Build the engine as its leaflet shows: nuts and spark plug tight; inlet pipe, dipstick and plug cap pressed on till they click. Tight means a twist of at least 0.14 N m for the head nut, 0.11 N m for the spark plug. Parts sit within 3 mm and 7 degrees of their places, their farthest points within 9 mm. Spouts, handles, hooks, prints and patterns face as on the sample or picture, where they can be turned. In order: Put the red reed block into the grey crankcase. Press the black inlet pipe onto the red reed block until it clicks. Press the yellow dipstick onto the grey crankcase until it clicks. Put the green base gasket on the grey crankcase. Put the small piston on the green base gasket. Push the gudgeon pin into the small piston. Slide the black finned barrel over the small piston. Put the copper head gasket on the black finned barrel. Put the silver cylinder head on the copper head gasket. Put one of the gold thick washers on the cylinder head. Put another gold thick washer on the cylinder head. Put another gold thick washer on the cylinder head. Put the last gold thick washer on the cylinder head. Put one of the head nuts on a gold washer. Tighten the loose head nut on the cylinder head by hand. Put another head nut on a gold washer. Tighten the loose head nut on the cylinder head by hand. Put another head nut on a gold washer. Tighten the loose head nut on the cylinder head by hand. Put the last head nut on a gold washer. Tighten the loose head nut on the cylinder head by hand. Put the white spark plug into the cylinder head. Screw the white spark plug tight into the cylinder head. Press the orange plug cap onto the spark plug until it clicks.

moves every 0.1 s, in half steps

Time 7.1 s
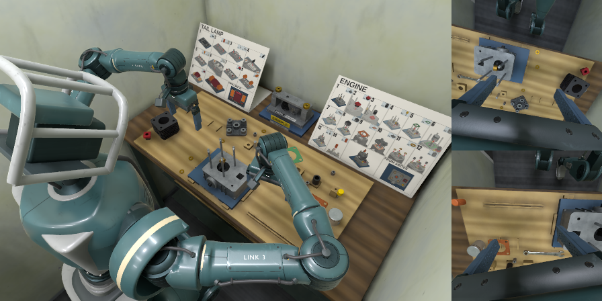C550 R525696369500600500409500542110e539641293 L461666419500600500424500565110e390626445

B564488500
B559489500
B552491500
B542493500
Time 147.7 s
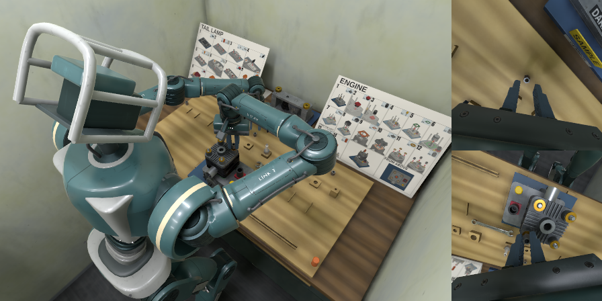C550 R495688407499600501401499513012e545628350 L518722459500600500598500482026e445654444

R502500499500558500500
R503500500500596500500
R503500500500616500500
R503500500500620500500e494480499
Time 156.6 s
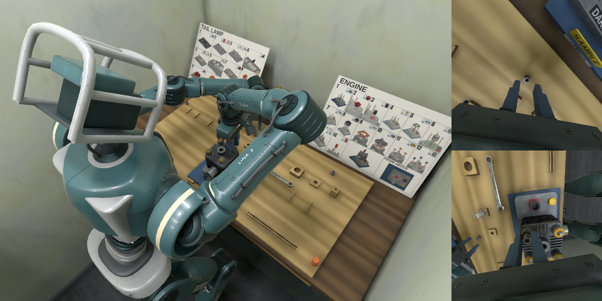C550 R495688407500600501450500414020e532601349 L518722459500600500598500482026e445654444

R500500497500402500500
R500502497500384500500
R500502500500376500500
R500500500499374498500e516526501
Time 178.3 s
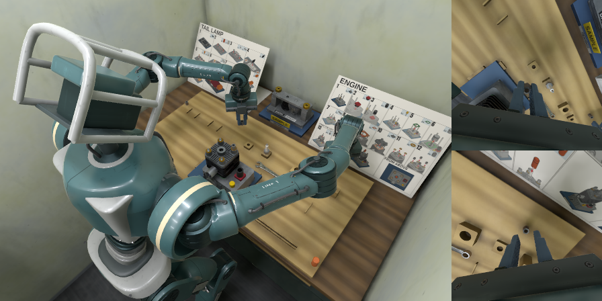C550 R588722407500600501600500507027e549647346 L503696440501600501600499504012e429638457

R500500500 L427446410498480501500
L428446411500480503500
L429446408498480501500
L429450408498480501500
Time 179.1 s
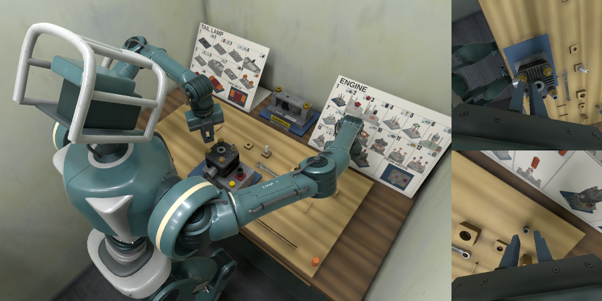C550 R588722407500600501600500507027e549647346 L475681406501600501595498532012e421626459

L493532490
hold
hold
hold
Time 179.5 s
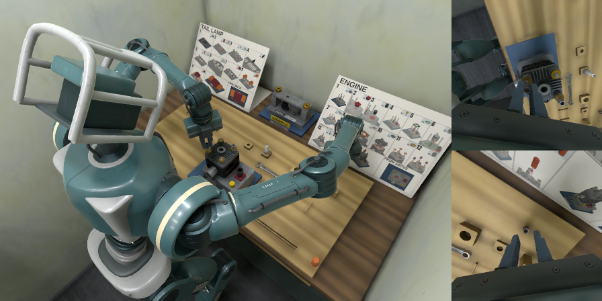C550 R588722407500600501600500507027e549647346 L474685405501600500593499535012e422628459

hold
hold
hold
L503500500
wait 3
L500508500
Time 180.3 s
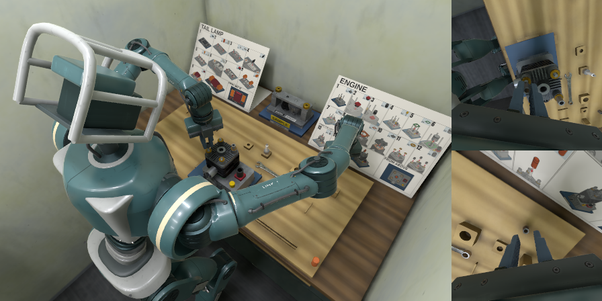C550 R588722407500600501600500507027e549647346 L475685405501600500594499535012e422628459

L500516500
L497520500
L499516498
L500510500
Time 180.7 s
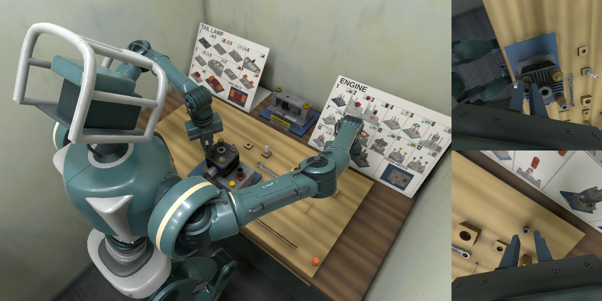C550 R588722407500600501600500507027e549647346 L474688405501600500594499535012e422630460

hold
hold
L501502502500548500500
L501502502500598500500
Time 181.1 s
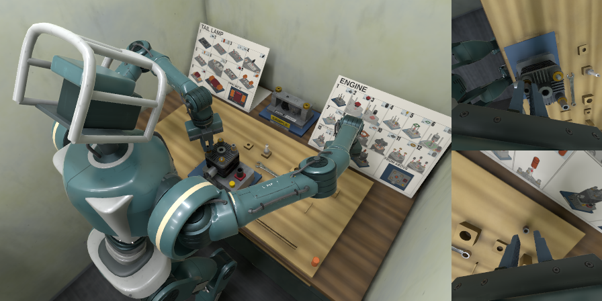C550 R588722407500600501600500507027e549647346 L474689405501600500597499525012e422630460

L501502502500624500500
L500502500500626500500
L500502500500628500500e501512502
L500502500500626500500
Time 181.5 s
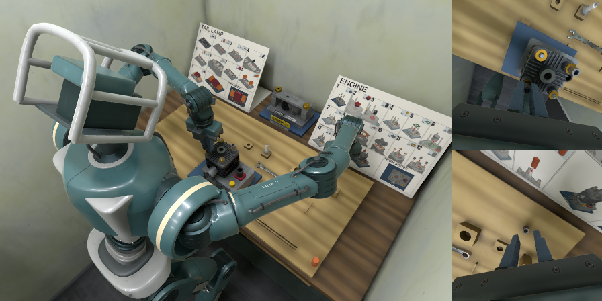C550 R588722407500600501600500507027e549647346 L475689405501600500581499441012e423633460

L498502501502626499500
L498502501500624500500
L498504501500624500500
L500504503500624500500
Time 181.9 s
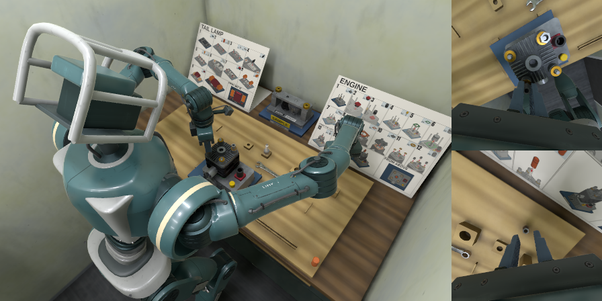C550 R588722407500600501600500507027e549647346 L475689404501600500504500400012e423636460

L500504503500626500500e500506500
L500504503502626499500
L498504504502624499500
L498504504501626502500
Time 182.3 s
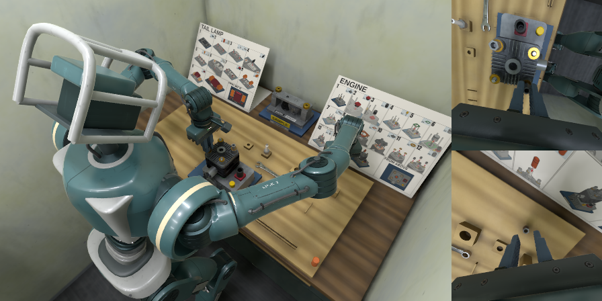C550 R588722407500600501600500507027e549647346 L475689404501600500425501434012e423638460

L498504504501626502500
L499504506502626499500
L501504504502624499500
L501504504503624500500
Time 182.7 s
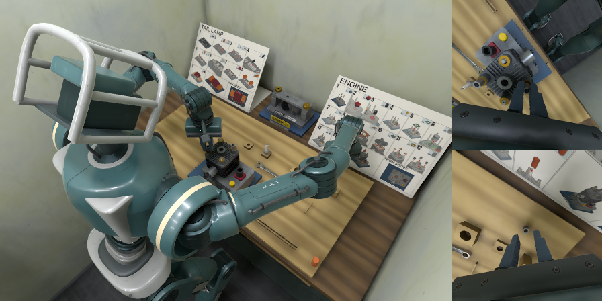C550 R588722407500600501600500507027e549647346 L475689404501600499401501517012e423640460

L501504504503624500500
L501504504502624499500e498504501
L501504504502626499500
L501504504502626499500
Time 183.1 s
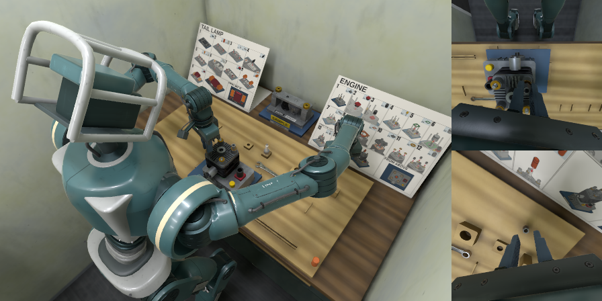C550 R588722407500600501600500507027e548647346 L474689404501600499451501587012e423641460

L501504504502626499500
L501504504502626499500
L502504503502624499500
L502504503502616499500
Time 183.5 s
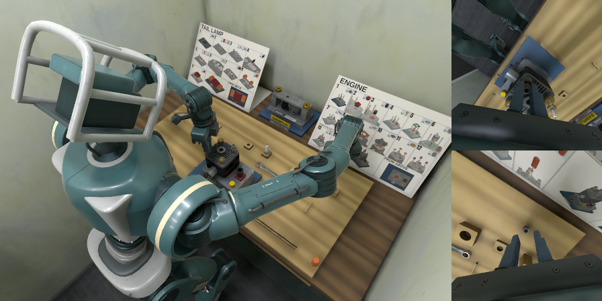C550 R588722407500600501600500507027e548647346 L474689404500600499537500593012e424643460

L501504502502576499500
hold
L501504502502506499500
hold
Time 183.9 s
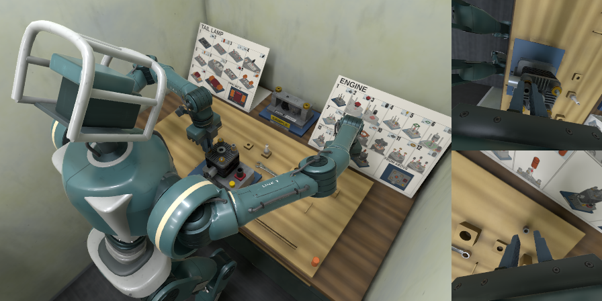C550 R588722407500600501600500507027e548647346 L474689404500600500566500575012e424644460

hold
L501504502500464500510
L501504502500428500508
L501500502502398499500
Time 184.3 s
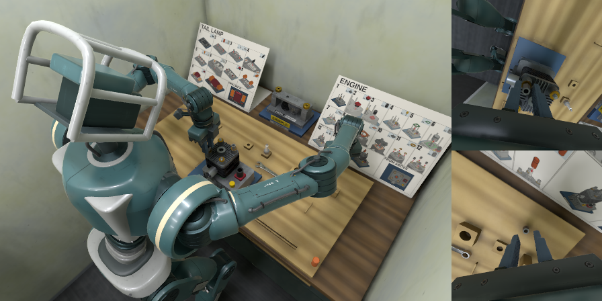C550 R588722407500600501600500507027e548647346 L475689405500600500547500588020e424644460

L500498500502384499500
L500498500500376500500e497488500
Re501502502 L500500500499374498500
L500498500499374498500
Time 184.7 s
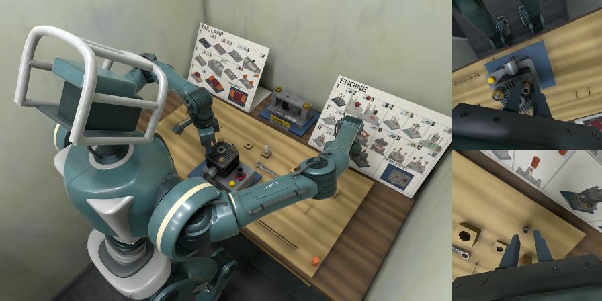C550 R588722407500600501600500507027e549648346 L475689405501600500464500593020e423641460

L500498500500374500500
L500502500498374501500
L502500499500374500500
L500500500500374500500
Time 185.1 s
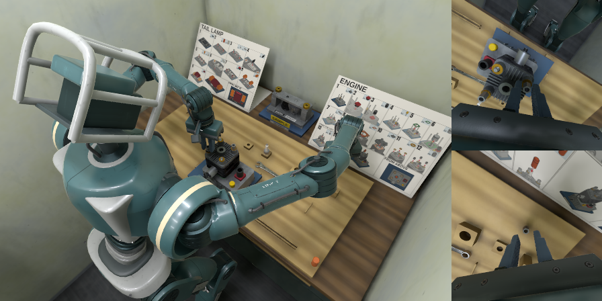C550 R588722407500600501600500507027e548647346 L475689405500600500405500530020e423639460

L499500498500374500500
L500498500499374498500
L500498500500376500500
L500500500500376500500
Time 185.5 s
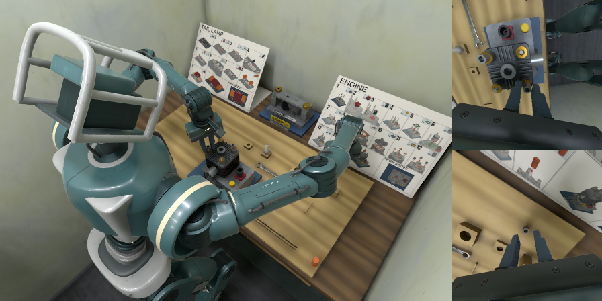C550 R588722407500600501600500507027e548647346 L475689405501600500417500445020e423638460

L500500500500374500500
L500500500499374498500
L500500500500374500500
L500500500500374500500
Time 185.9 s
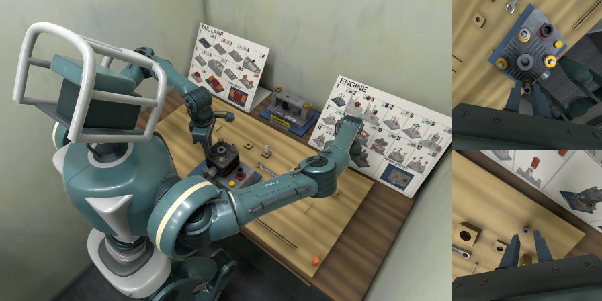C550 R588722407500600501600500507027e548647346 L475689405501600500491500400020e423636460

L500498500500372500500
L500498500500374500500
L500500500500374500500
L500500500500374500500
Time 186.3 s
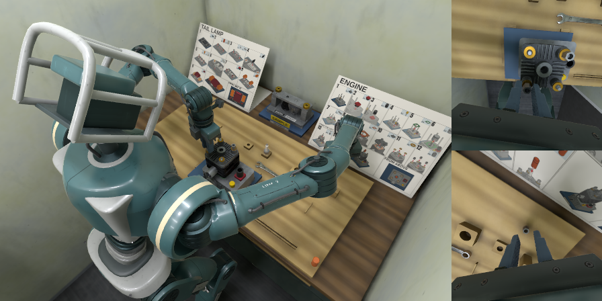C550 R588722407500600501600500507027e548647346 L475689405501600500573500431020e423634460

L500500500500382500500
L500500500500424500500
L500500500500470500500
hold
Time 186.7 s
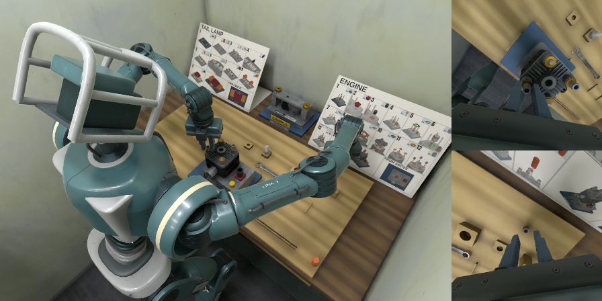C550 R588722407500600501600500507027e548647346 L475689405500600500598500481020e423632460

hold
L500500500500510500480
L500500500500524500500
L500500500500560500500e498500501
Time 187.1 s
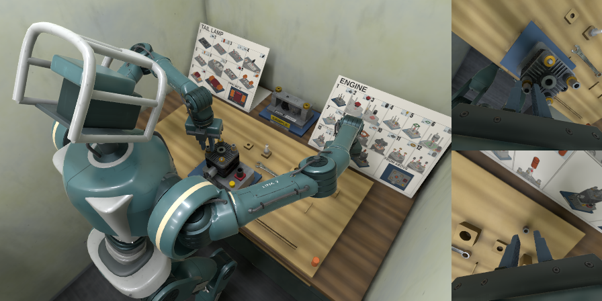C550 R588722407500600501600500507027e548647346 L475689405500600500596500474020e423632460

L500500500500596500500
L500500500500616500500
L498500501500620500500
L498500501500620500500
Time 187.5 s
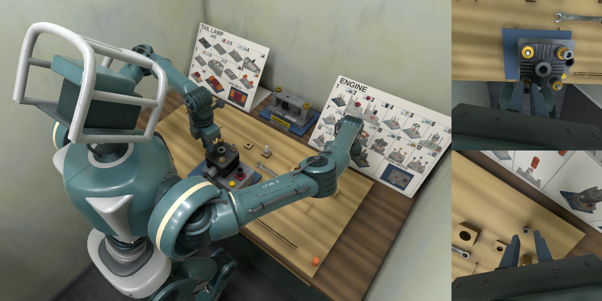C550 R588722407500600501600500507027e548647346 L475689405501600500553499415013e423634460

L498500501500622500500
L498500501500622500500
L498500501501620502500
L498500504503620500500e500504500
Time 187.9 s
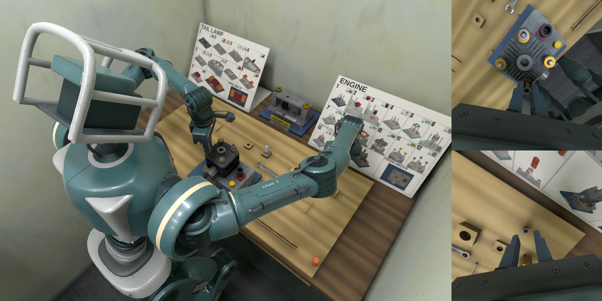C550 R588722407500600501600500507027e548647346 L475689404501600499470500405013e423637460

L498500504502620499500
L498500504500622500500
L498500504501622502500
L498500504503620500500
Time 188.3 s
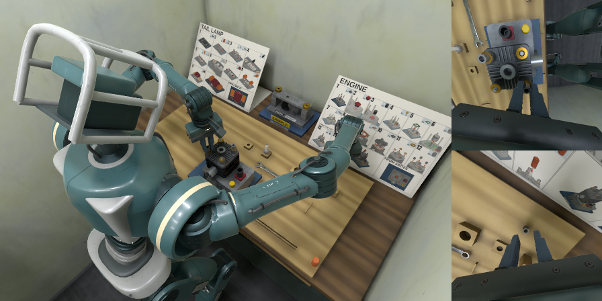C550 R588722407500600501600500507027e549647346 L475689404501600499408500461013e423639460

L499500506503620500500
L499500506502620499500e498504501
L499500506502620499500
L501502504503620500500
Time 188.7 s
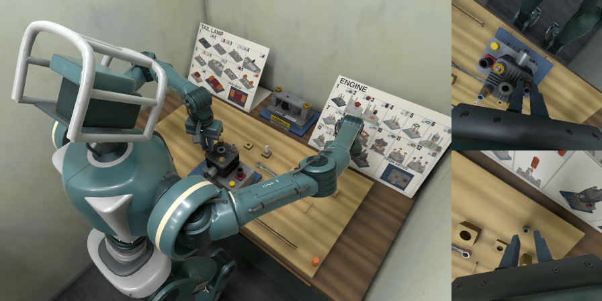C550 R588722407500600501600500507027e548646346 L474689404501600499410501544013e423641460

L501502504503620500500
L501502504502620499500
L501502504500620500500
L501502504500620500500
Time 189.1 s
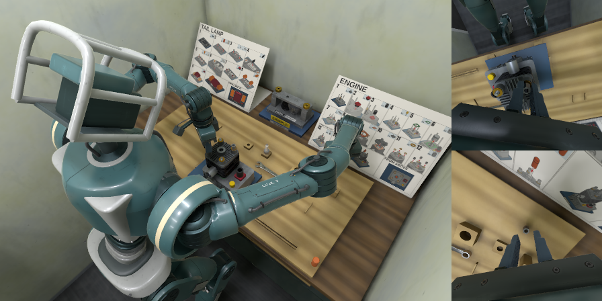C550 R588722407500600501600500507027e548647346 L474689404501600499475501597013e424642460

L502502503502620499500
L502502503502622499500
L502502503502614499500
L501502502502574499500
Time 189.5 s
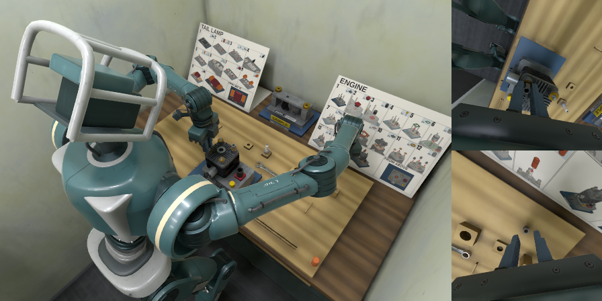C550 R588722407500600501600500507027e548647346 L474689404501600499556500583013e424644460

hold
hold
L501500502500500500500
hold
hold
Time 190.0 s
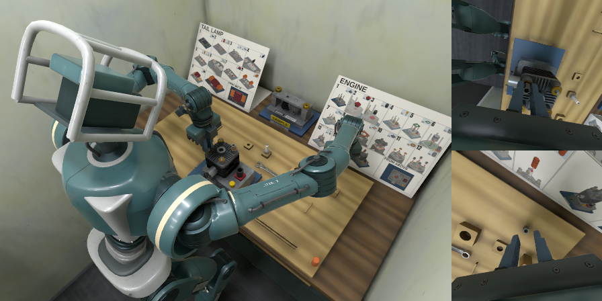C550 R588722407500600501600500507027e548647346 L474689404501600500566500575013e424644460

L501500502500466500510
L501500502500428500507
L501500502500398500500
L500500500500384500500
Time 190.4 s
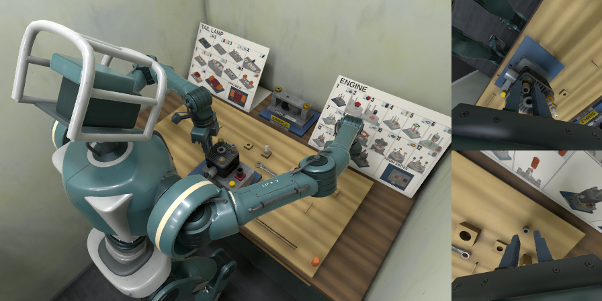C550 R588722407500600501600500507027e548647346 L475689405501600500519500598020e424644460

L500500500500376500500
L500500500500374500500
L500500500500374500500
L500500500500374500500
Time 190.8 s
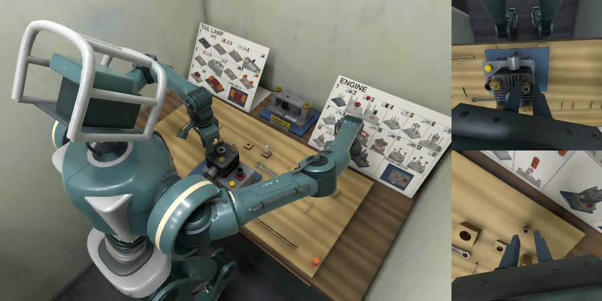C550 R588722407500600501600500507027e548647346 L475689405501600500435500576020e424643460

L500500500500374500500
L500500500500374500500
L500500500499374498500
L500500500499374498500
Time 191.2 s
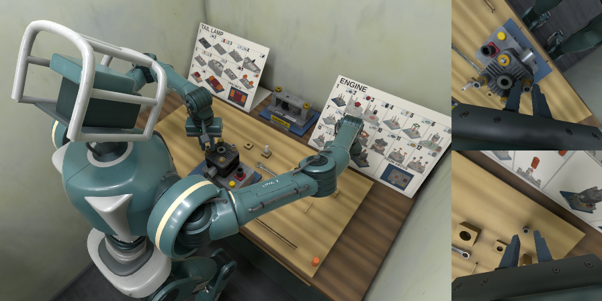C550 R588722407500600501600500507027e548647346 L475689405501600500400501498020e424642460

L500500500499374498500
L499500498498374501500
L499500498498374501500
L500500500500374500500e498488501
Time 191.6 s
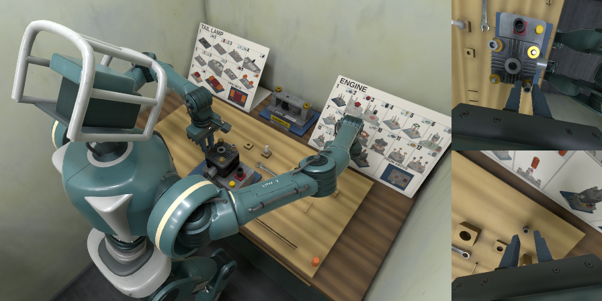C550 R588722407500600501600500507027e548647346 L474689405500600500440500420020e423641460

L501500502500374500500
L500500500500374500500
L500502500500374500500
L500500500500374500500
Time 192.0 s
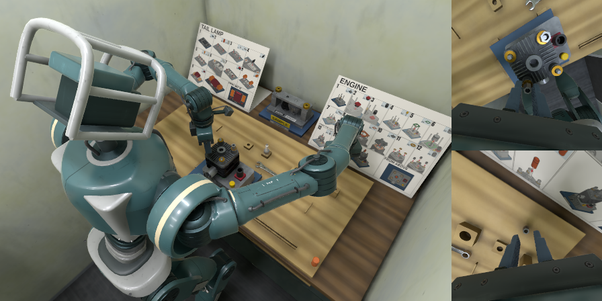C550 R588722407500600501600500507027e548646346 L475689405501600500524500403020e423639461

L500500500500374500500
L500500500500372500500e500484497
L500500500500374500500
L500498500500384500500
